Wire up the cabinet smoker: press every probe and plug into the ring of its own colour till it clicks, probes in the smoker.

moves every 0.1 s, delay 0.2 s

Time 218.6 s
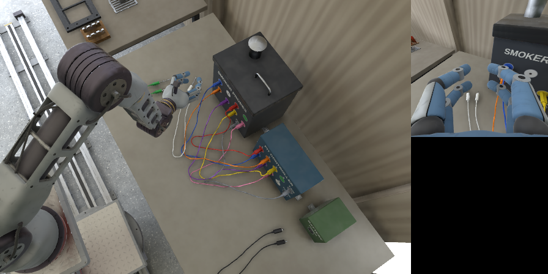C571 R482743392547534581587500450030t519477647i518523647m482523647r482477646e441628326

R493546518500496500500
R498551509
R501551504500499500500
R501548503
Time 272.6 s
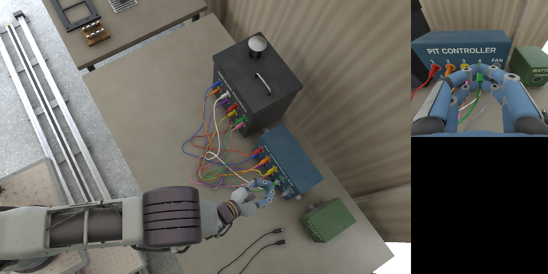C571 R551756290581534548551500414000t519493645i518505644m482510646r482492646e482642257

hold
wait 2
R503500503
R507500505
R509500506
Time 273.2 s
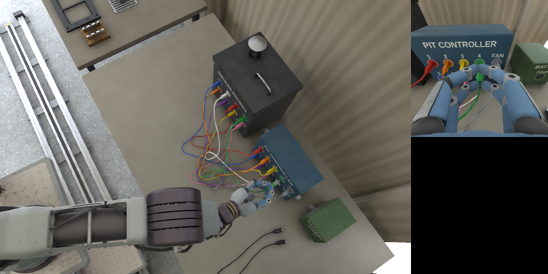C571 R551758290581534548551500414000t519493645i518505644m482510646r482492646e483643258

R508500505
R507500504
R505500503
R503500502
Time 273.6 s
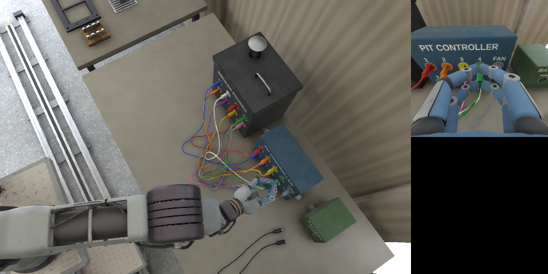C571 R555758292581534548551500414000t519493645i518505644m482510646r482492646e483644259

R503500502
R503500502
R503499502
R503499502
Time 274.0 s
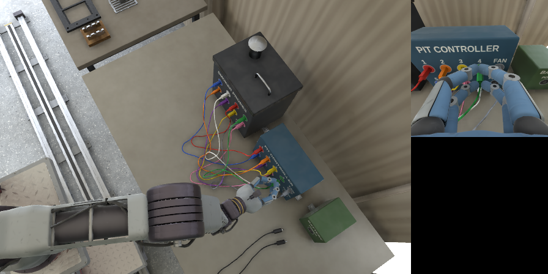C571 R557758293581534548551500414000t519493645i518505644m482510646r482492646e483645260

hold
R501500501
hold
hold
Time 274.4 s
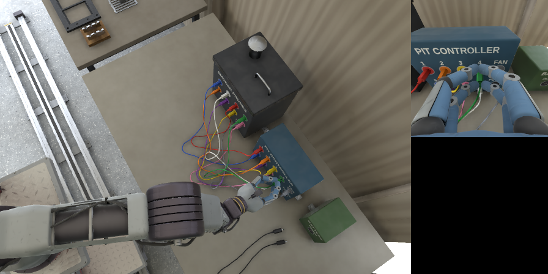C571 R557758293581534548551500414000t519493645i518505644m482510646r482492646e483645260

R503500502
R506500504
R508500505
R509499505
R509499505i500491496
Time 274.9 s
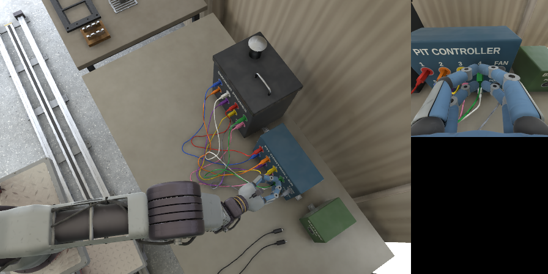C571 R558758294581535548551500414000t519493645i518505644m482510646r482492646e483645261

R508499505
R508499505
hold
hold
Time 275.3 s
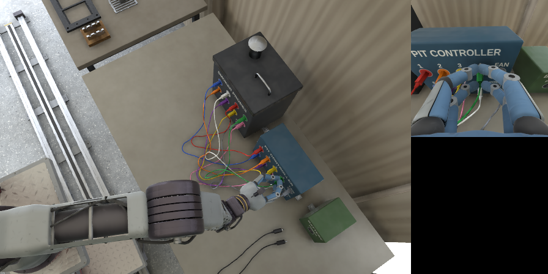C571 R559758295580536548551500414000t519493645i518505644m482510645r482491645e483645261

R503500502t500504498i500494497m500490496r500510496
R498499499t500496500i500504500m500499499r500500499
R492496495t500487501i500514502m500509501r500489501
R485492489t500485501i500518502m500513501r500486501
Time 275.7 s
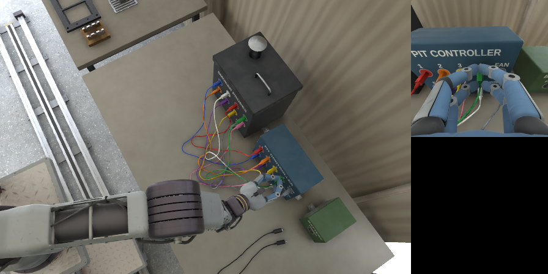C571 R559758295580535548551500414000t519492645i518505644m482510645r482492645e483645261

R481489478500501499500r500486502
R481489468500503500500r500493501
R490493458500506500500
R500499453500508500500
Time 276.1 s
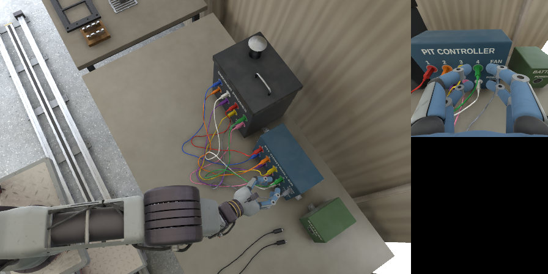C571 R552754286582534546549500413029t519477646i518522646m482522646r482478647e482639255

R508504451500510500500
R512507452500511500500
R514509453500511500500
R515512453500511500500
